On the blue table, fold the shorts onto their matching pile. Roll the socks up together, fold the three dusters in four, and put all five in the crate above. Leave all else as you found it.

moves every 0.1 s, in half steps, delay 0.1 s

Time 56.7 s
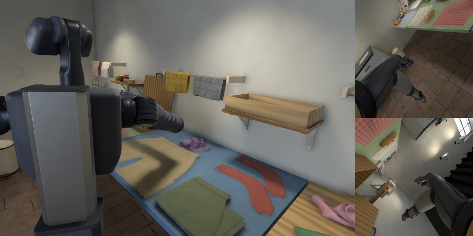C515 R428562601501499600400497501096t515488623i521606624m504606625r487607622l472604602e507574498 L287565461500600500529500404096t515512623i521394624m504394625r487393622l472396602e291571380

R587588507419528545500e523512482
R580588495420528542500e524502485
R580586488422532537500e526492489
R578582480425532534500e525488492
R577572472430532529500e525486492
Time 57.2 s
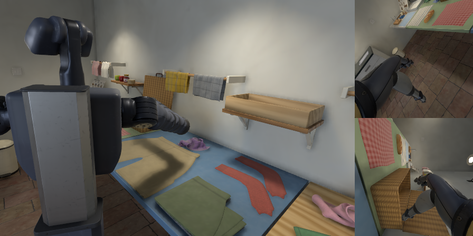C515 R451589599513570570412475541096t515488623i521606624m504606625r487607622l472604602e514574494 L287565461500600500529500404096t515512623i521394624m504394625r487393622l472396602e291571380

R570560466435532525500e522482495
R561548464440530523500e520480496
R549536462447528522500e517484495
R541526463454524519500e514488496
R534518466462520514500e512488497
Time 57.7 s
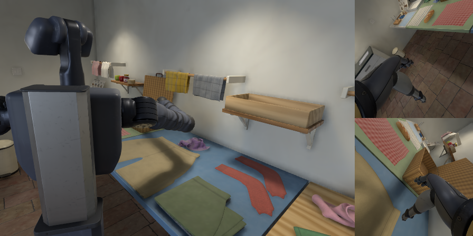C515 R467603587506598520433489573096t515488623i521606624m504606625r487607622l472604602e519570492 L287565461500600500529500404096t515512623i521394624m504394625r487393622l472396602e291571380

R525512472470516511500e509490496
R519508477476512510500e507492497
R511504485483508507500
R505502491493504503500
hold
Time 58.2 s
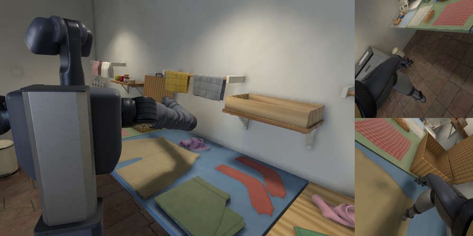C515 R471605581500600500441500581096t515488623i521606624m504606625r487607622l472604602e521568492 L287565461500600500529500404096t515512623i521394624m504394625r487393622l472396602e291571380

hold
Rt500501500i500499500m500499500r500499500 Lt500499500i500501500m500501500r500501500
R501500502t500509501i500491501m500491500r500491500l500493504 L507502506t500491501i500509501m500509500r500509500l500507504
Rt500511501i500487501m500488500r500488500l500491505 L516504513500498500500t500489501i500513501m500512500r500512500l500509505
R503502501t500515501i500486501m500488500r500488500l501491504 L524506520500496500500t500485501i500514501m500512500r500512500l501509504
R503504501t500513500i500488500m500488500r500488500l501490504 L531510526500496500500t500487500i500512500m500512500r500512500l501510504
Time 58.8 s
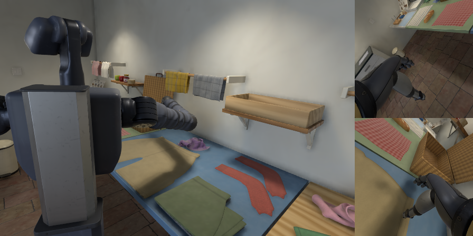C515 R471605581500600500441500581083t515497624i521595625m504597625r488597622l472597606e521568492 L290566463500600500530500405083t515503624i521405625m504403625r487403622l472403606e290569381

R505506502t500513500i500488500m500488500r500488500l500491503 L540512533500496500500t500487500i500512500m500512500r500512500l500508503
R505506502t500513500i500489500m500488500r500488500l500487502 L547514539500494500500t500487500i500511500m500512500r500512500l500513502
R503506503t500511500i500490500m500488500r500488500l500488500 L543512536t500489500i500510500m500512500r500512500l500513500
R503504503t500504500i500495500m500495500r500495500l500496500 L537510530502496499500t500496500i500505500m500505500r500505500e487432495
R503504501t500502500i500496500m500495500r500495500l500497500 L532510525502496499500t500498500i500504500m500505500r500505500l500502499e490444502
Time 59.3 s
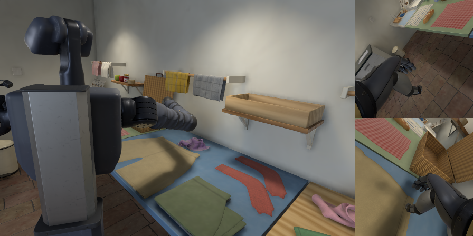C515 R472607581500600500441500581047t515516624i521577626m504579625r488579622l473580609e521569492 L301569473500600499534499406047t515484624i521423626m504421625r488421622l473421609e286555381

R503504501m500499500 L532512525502496499500t500499500m500501500l500500501e495500535
R503506503497500499500i500499500m500497500l500499500 L545516540502494499500t500499500i500501500m500502500l500500501e500560578
R504508505t500505499i500497499l500499500 L562522554502492499500t500495499i500503499m500502499l500501500
R506510504t501513498i500494499m500496499 L571524561500492500500t500499500i500500499m500501500
R508510503t500501500i500501500m500499500 L572524559500492500500i500499500
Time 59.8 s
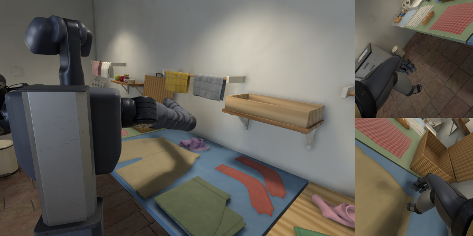C515 R473608582500600499441501581041t515519624i521574625m504575625r488576622l472579610e520569492 L313574483500600500539500408041t515481624i521426625m504425625r488424622l473423609e287566403

R510508502m500501500 L572524557500492500500e531536604
R507510501 L571528555500492500500e527516591
R506510504m500501500 L569530556501492502500e528504582
R506510504500498500500 L569532556501492502500e531500578
R505510502 L570532553500492500500e534500575
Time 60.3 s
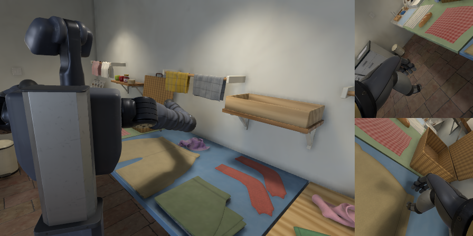C515 R475611583500600499441501581042t515519624i521575625m504575625r488576622l472578610e520570492 L333581499500600500546500411043t515482624i521424625m504424625r488424622l472423609e295571428

R507510501 L570534553502492499500e543510571
R506510504 L570536553502490499500e550518568
R505510502 L569538551500490500500
R505510502 L567540550500492500500
R505510502500498500500 L567542550502492499500
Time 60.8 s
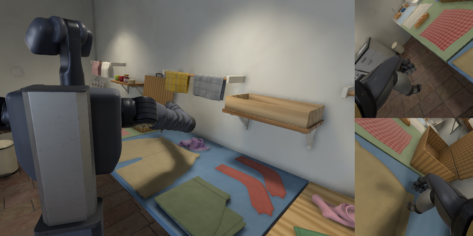C515 R477614584500600499440501580042t515519624i521575625m504575625r488576622l472578610e520571492 L352592514500600499554500416043t515482624i521424625m504424625r488424622l472423609e310575447

R505510502 L566546548502492499500
R505510502 L565548546500492500500
R503512503 L562550545500490500500
R503512501 L560550544502490499500
R503512501 L553550538502492499500e555512527
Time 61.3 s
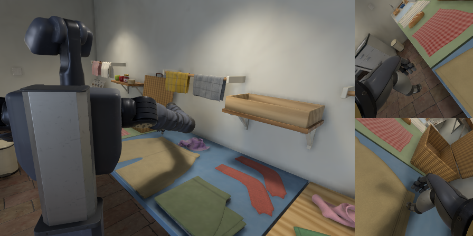C515 R478617585500600499440501580042t515519624i521575625m504575625r488576622l472578610e519572492 L370605528500600499561499421043t515482624i521424625m504424625r488424622l472423609e328581459

R503510501 L546550533500492500500
R503510501 L538546528503494501500
R503510501 L531542522502496499500
R502508499 L525536518500496500500
R500504500 L520530516
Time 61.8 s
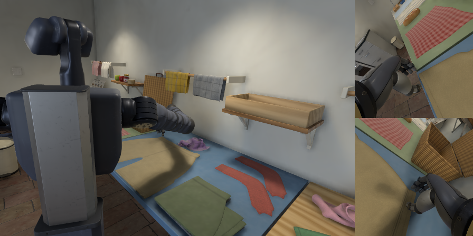C515 R479620585500600499440501580042t515519624i521575625m504575625r488576622l472578610e518573492 L381618536500600499566500425043t515482624i521424625m504424625r488424622l472423609e340584463

R500504500 L513524510502498499500
R500502500 L509516507502498499500
L505508502
L503502501
R500500500
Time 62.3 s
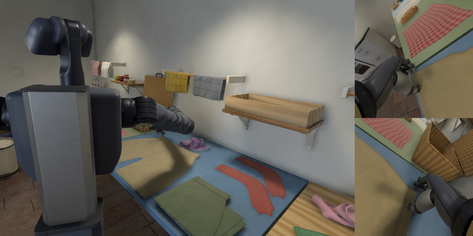C515 R479621585500600499440501580042t515519624i521575625m504575625r488576622l472578610e518573492 L384622538500600500567500426043t515482624i521424625m504424625r488424622l472423609e343585463

hold
L500500500
R500510500 L500510500
R501522502502500499500 L500522500
R501528502 L500526500
R501526502 L498524501
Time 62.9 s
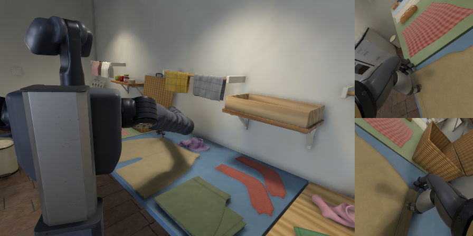C515 R479624585501600500440500580042t515519624i521575625m504575625r488576622l472578610e517574492 L384626538500600500567500426043t515482624i521424625m504424625r488424622l472423609e343586463

R500516500501500502500 L500516500
hold
hold
R500500500
hold
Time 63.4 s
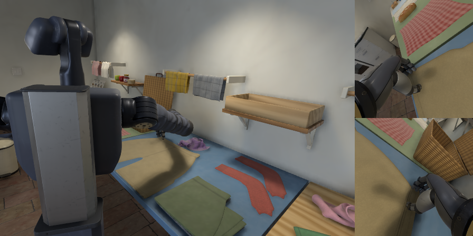C515 R479627585500600500440499580042t515519624i521575625m504575625r488576622l472578610e517575491 L384628538500600500567500426043t515482624i521424625m504424625r488424622l472423609e344587462

L498502501
R500502500 L498504501
R500504500 L499506498
R499504498 L500506500
R499502498 L500506500
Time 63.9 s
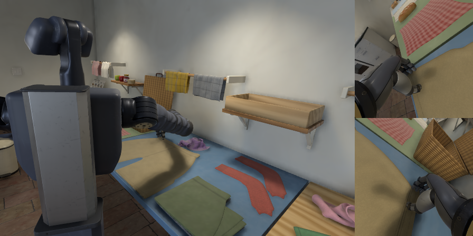C515 R479628586500600500440500580042t515519624i521575625m504575625r488576622l472578610e517576491 L384629538500600500567500426043t515482624i521424625m504424625r488424622l472423609e344588462

R500502500 L500506500
R500504500 L500506500
R500504500
R500504500 L500506500
R500504500
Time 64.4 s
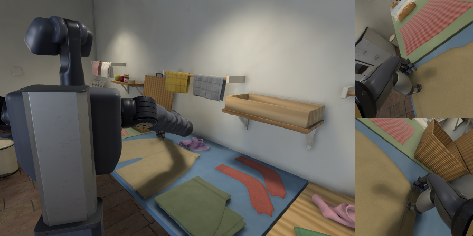C515 R479629585500600500440500580042t515519624i521575625m504575625r488576622l472578610e516576491 L384630538500600500567500426043t515482624i521424625m504425625r488424622l472423609e344588462

R500504500
hold
hold
hold
R498502501
R498504501 Lt501499500
